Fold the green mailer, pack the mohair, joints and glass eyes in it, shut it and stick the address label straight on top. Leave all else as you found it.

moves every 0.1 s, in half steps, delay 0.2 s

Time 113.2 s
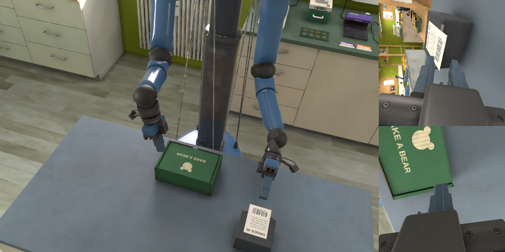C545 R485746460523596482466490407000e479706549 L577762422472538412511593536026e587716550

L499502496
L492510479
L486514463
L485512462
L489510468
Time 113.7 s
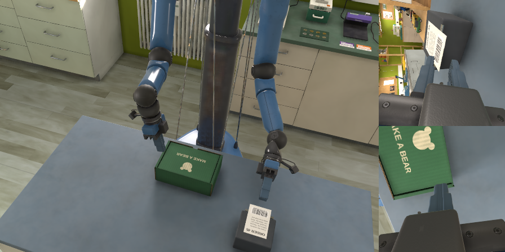C545 R485746460523596482466490406000e479706549 L576763420472538412511593536026e587716547

L494506477
L495502486
hold
L499500498
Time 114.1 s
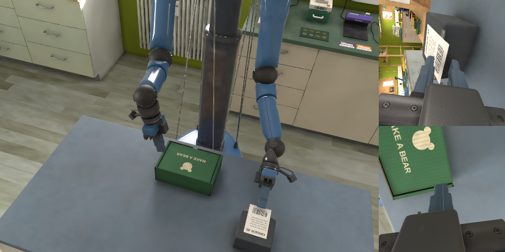C545 R485746460523596482466490406000e479706549 L574766413472538412511593536026e587714539

R500500500
L500500500500500500474
hold
hold
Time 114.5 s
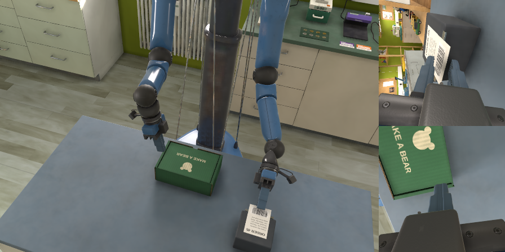C545 R485746460523596482466490407000e479706549 L573766412472538412511593536026e587714538

L500498500
hold
hold
L501510502
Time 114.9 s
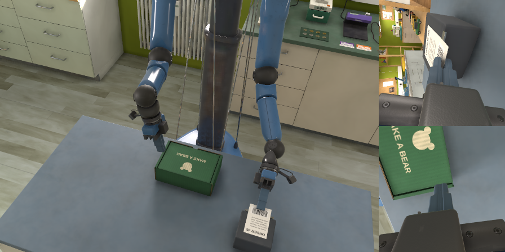C545 R485746460523596482466490406000e479706549 L573765412472537412511593536004e587714538

L501506504
L503498508
L504482516
L508460524
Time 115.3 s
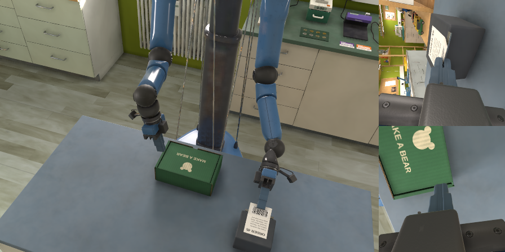C545 R485746460523596482466490407000e479706549 L573763411472536411511593534000e587714539

L508440529
L509440526
L505464514
hold
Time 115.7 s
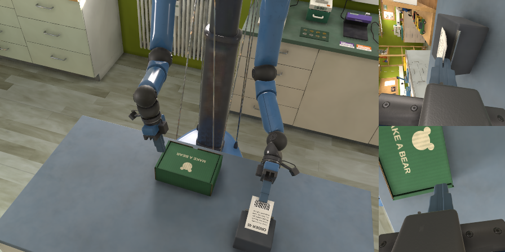C545 R485746460523596482466490406000e479706549 L575756416472538412511593536000e587716545

hold
hold
hold
hold
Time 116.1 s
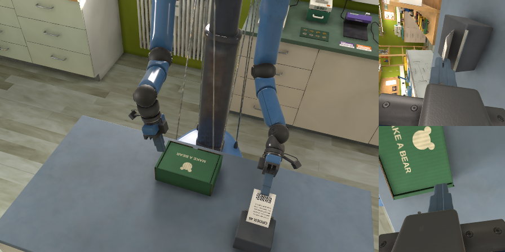C545 R485746460523596482466490406000e479706549 L575751417472538412511593536000e587716548

R500496503 L500496503
hold
hold
L494498505
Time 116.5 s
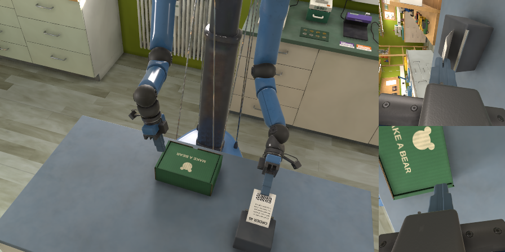C545 R485746460523596482466490406000e479706549 L575751417472538412511593536000e587716548

L465486527
L436472551
R500498503 L422464563502500499500
L421462564
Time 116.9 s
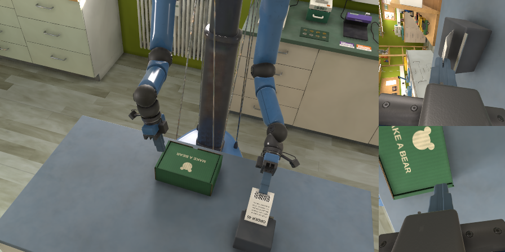C545 R485746460523596482466490406000e479706549 L572750420472538412511593536000e586716551

L419466563503502500500
L418470561
L420476560
L418486564502500499500
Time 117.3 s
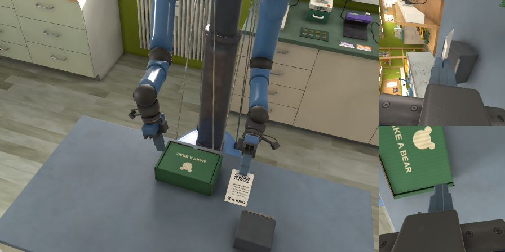C545 R485745460523596482466490407000e479706549 L555742434472539412512592538000e586717563

L416498565
L416508565
L418516564503502500500
L417518562
